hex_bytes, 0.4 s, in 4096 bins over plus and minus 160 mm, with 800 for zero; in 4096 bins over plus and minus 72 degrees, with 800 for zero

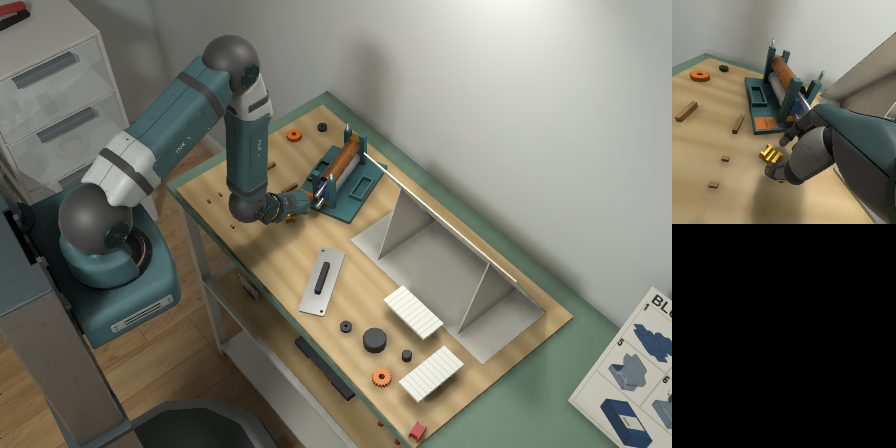R -142 1426 1161, -15 93 35, 93 1 37, 19, tips 15 23 125, 15 71 125, 7 43 74. Base. Camera 1467, -2 78 62, 100 2 0

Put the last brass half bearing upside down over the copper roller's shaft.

7E97F77F677B9268D7CD3800800800800800800800800800800800800
